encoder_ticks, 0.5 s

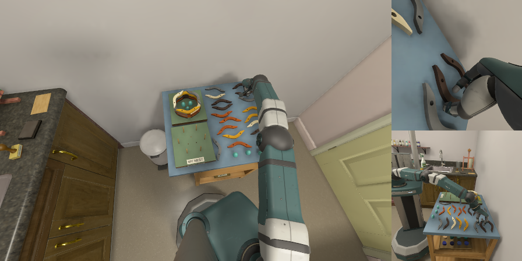R joints -53 79 32 29 -25, 549 639 20, 26 -8 -96, 30 95 0, 14, tips 15 27 125, 15 67 126, 6 44 74. Torso joints 608. Base. Head 62 63. Camera -30 229 740, 21 40 -89, 88 -47 0
1449,2949,2415,2377,1760,14,15,27,125,15,67,126,6,44,74,608,0,0,2048,2754,2765

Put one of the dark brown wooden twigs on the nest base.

1449,2957,2411,2372,1760,14,15,26,125,15,67,126,6,44,74,608,0,0,2048,2754,2765
